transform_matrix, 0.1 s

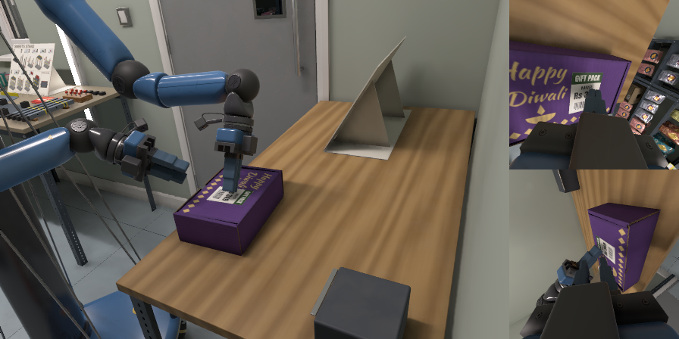R 433 -118 148, 90 -12 -41, -39 18 -90, 22. L 534 -115 101, -20 -45 -87, -36 -79 50, 0. Base. Camera 645 -819 513, -7 88 -47, 99 2 -10
right matrix: -0.183 -0.389 0.903 0.433 -0.976 0.180 -0.120 -0.118 -0.116 -0.904 -0.412 0.148; gripper: 0.022
left matrix: 0.911 -0.358 -0.204 0.534 -0.412 -0.790 -0.455 -0.115 0.002 0.498 -0.867 0.101; gripper: 0.000
base: 0.000 0.000 0.000

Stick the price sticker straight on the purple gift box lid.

right matrix: -0.184 -0.386 0.904 0.417 -0.977 0.173 -0.125 -0.152 -0.108 -0.906 -0.409 0.172; gripper: 0.050
left matrix: 0.911 -0.358 -0.205 0.526 -0.412 -0.789 -0.455 -0.112 0.001 0.499 -0.867 0.093; gripper: 0.005
